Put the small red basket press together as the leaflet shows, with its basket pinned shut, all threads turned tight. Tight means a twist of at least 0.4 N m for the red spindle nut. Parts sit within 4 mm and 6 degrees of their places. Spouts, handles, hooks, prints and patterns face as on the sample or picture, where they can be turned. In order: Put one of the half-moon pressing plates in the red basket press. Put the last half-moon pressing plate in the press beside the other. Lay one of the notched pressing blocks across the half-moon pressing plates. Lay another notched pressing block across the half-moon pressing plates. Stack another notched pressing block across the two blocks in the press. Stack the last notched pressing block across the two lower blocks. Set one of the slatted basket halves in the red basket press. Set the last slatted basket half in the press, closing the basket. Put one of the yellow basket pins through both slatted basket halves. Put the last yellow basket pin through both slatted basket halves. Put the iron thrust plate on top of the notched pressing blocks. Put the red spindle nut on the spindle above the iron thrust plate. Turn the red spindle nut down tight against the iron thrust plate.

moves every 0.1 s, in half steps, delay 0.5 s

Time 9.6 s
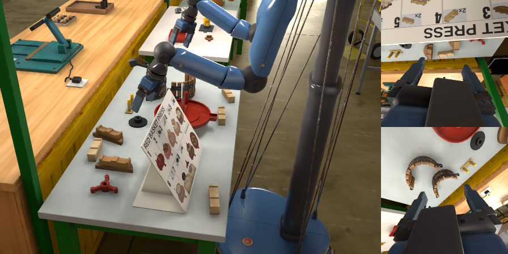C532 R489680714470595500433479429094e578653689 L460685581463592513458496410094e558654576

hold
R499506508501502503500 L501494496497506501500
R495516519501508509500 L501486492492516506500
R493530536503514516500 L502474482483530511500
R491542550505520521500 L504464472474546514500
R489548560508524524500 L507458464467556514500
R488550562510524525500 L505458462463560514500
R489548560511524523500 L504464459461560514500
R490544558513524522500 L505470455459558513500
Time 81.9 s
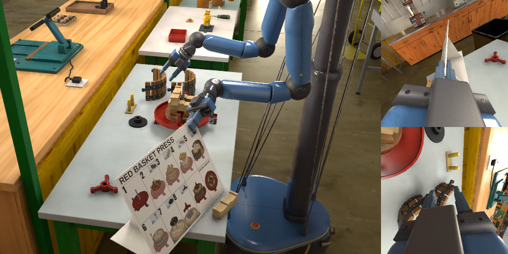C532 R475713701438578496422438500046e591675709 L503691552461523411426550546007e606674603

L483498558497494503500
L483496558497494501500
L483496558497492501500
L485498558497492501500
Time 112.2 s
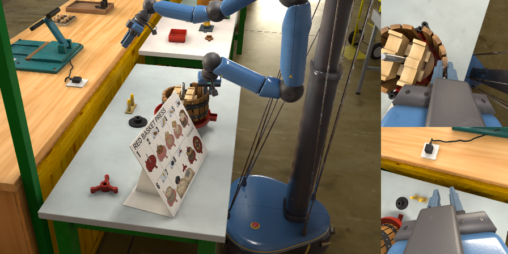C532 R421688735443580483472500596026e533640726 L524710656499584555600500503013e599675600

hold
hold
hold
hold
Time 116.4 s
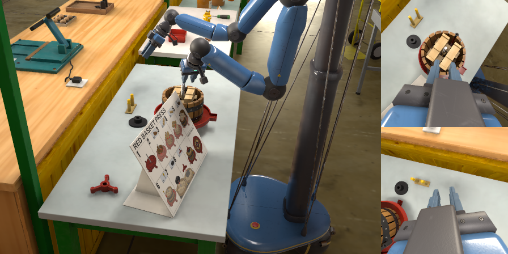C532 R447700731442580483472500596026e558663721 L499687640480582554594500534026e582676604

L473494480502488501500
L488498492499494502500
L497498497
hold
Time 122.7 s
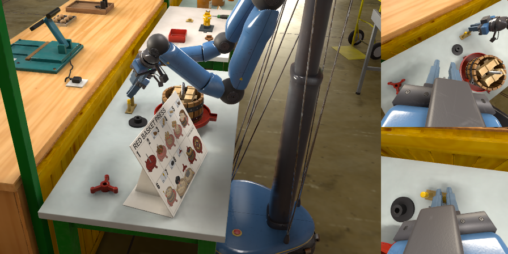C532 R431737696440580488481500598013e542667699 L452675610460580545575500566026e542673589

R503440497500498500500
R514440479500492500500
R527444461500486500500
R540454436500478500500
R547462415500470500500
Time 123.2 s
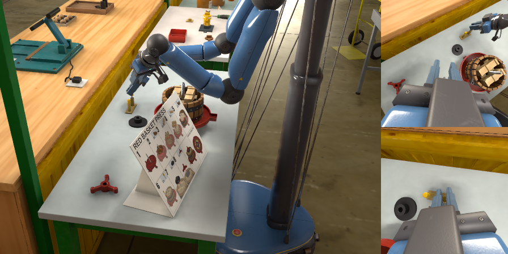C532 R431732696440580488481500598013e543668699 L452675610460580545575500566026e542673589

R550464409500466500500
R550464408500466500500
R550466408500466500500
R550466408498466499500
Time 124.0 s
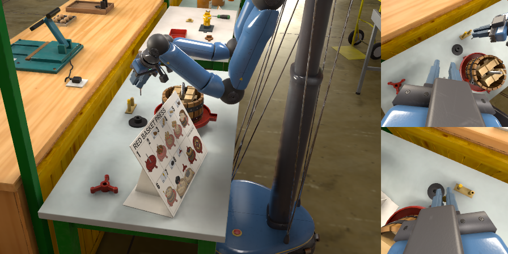C532 R446712670447580471451499587013e556672695 L452675610460580545575500566026e542673589

R568472418499466497500
R576476423499464497500
R587486436500464500500
R592494450500466500500
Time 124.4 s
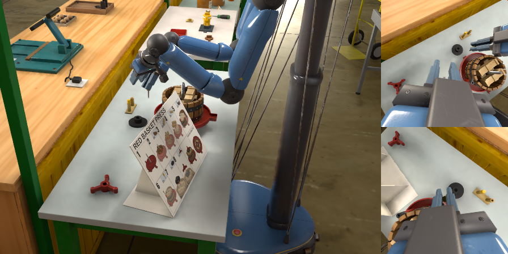C532 R457704650456580458431500572013e559673693 L452675610460580545575500566026e542673589

R588502463498472499500
R573508473498476499500
R545516486500486500500
R518518496500494500500
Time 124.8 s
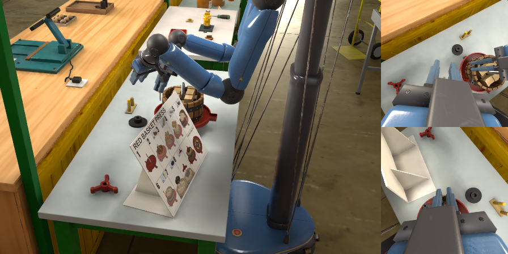C532 R473698633469580448414500551013e562674691 L452675610460580545575500566026e542673589

R504512501
hold
hold
hold
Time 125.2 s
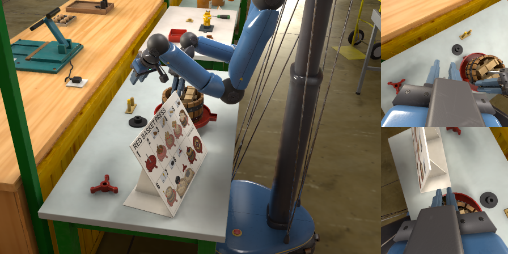C532 R491699625480580443406500533013e570675692 L452675610460580545575500566026e542673589

R500502500
R499504502
R499510502
R502516501
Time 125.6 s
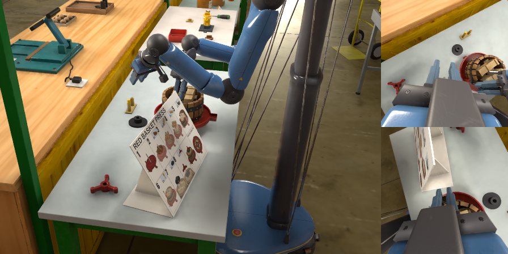C532 R492701625481580443405500532013e572675693 L452675610460580545575500566026e542673589

R502520501
R500522500
R500522500
R500520500
R500520500
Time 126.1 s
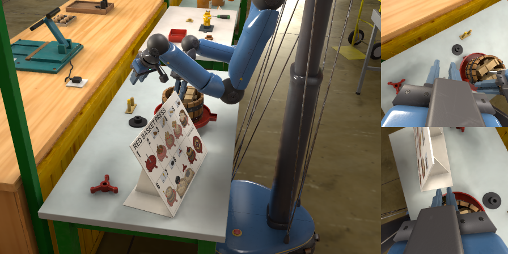C532 R492703625481580443405500532013e573675693 L452675610460580545575500566026e542673589

R500518500
R500516500
R500514500
R500512500
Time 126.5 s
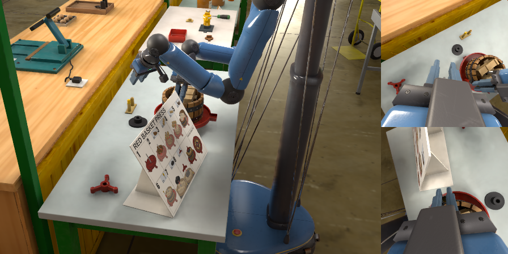C532 R492707625481580443405500532013e574676694 L452675610460580545575500566026e542673589

R502510501
R502506501
hold
hold
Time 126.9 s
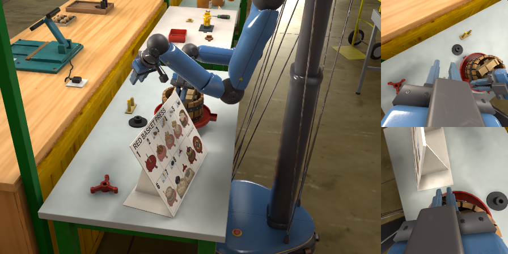C532 R492711625481580443405500532013e574676694 L452675610460580545575500566026e542673589

R500502500501500498515
hold
hold
hold
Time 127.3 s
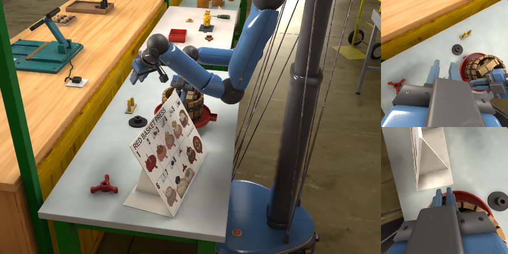C532 R492713625480580443405500532013e575676694 L452675610460580545575500566026e542673589

hold
hold
hold
hold
R502482505 L497508514500500500527
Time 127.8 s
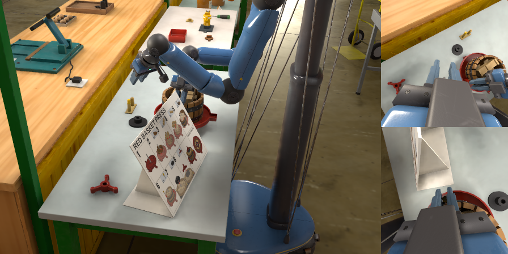C532 R492714625481580443405501532023e574676694 L452675610460580545575500566026e542673589

R504466512 L492518533500498500500
R503452520499500502500 L485532558500496500500
R503442529496500505500 L481544578500494500500
R492438546492502512500 L477550587500494500500
R479442565488506521500 L476552591500494500500
R470452583489508526500 L475552593500494500500
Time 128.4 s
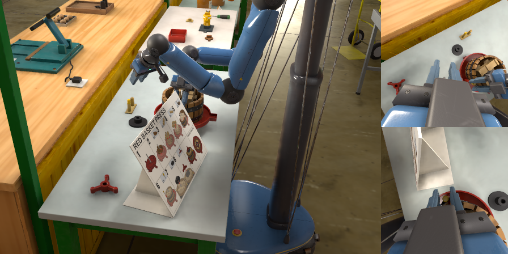C532 R492712626481580443405500532028e574676694 L451676611460580545575500566026e542673589

R467464592489508524500 L475552593501494503500
R465484598493506519500 L476552591501492503500
R465506602499504515500 L476554591500492500500
R465522602503504510500 L475552593500494500500
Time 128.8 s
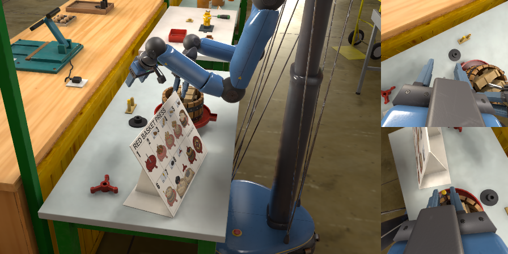C532 R492700633477577441406497533028e577676696 L447685627459580544573500569053e543673593

R466532600507504505500 L475552593500494500500
R468538601508502501500 L475552593502494501500
R470542602508502501500 L476552589502494501500
R471542600509504499500 L479546582500494500500
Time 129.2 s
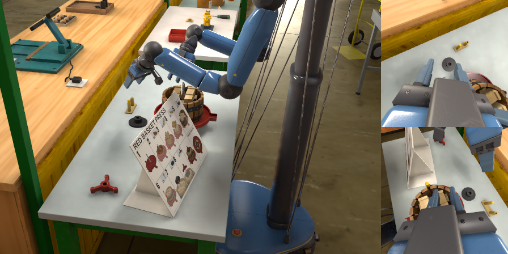C532 R485693652461567437409484538028e584676698 L442697647456580542569500572053e541672599

R471540598510502497500 L481538570500494500500
R473540594507500492500 L487526548
R476538589507498486500 L492516527
R483530572504494476500 L496506511
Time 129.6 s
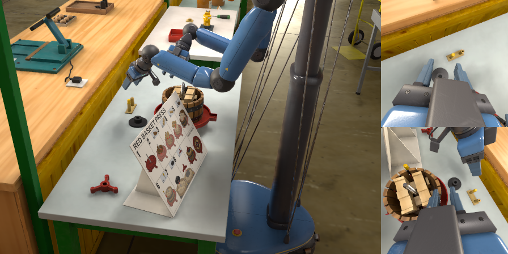C532 R477699675457567440411478540028e580676697 L436709667455580539566500575053e534669607

R490520552502490471500 L499500504
R497510531501492473500
R501504515501494479500
R503500503500496487500
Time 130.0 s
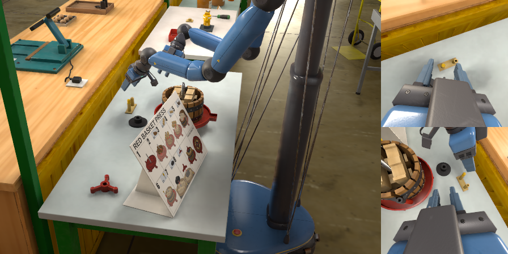C532 R471708696458571444411478539028e570675701 L433718682453580538563500578053e527663616

hold
hold
hold
R500500500
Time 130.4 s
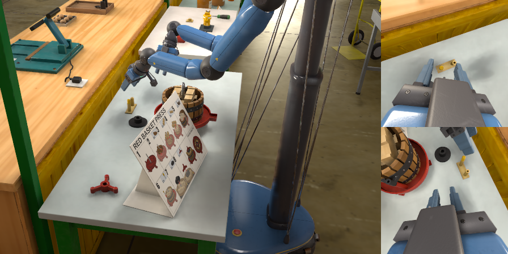C532 R468713709476578443406495534028e555672709 L432718684453580538563500578053e526663617

L498500499
L498502499
hold
hold
